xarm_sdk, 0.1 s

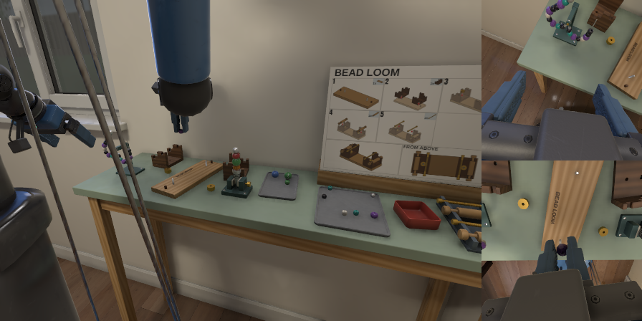R 488 -142 998, 0 0 -100, -26 -97 0, 17. L 372 127 1008, 67 -15 -73, -22 -98 0, 94. Base. Camera -312 -246 1197, 92 -10 -37, -11 -99 -2
right.set_servo_cartesian([488.0, -142.4, 998.1, 179.8, -0.1, -14.9])
right.set_gripper_position(153)
left.set_servo_cartesian([371.9, 126.8, 1007.5, 179.8, -43.1, -12.4])
left.set_gripper_position(850)
base.move(0.0, 0.0, 0.0)

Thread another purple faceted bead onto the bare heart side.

right.set_servo_cartesian([500.9, -89.8, 997.8, 180.0, 0.4, -14.4])
right.set_gripper_position(3)
left.set_servo_cartesian([371.8, 126.8, 1007.5, 179.7, -43.2, -12.4])
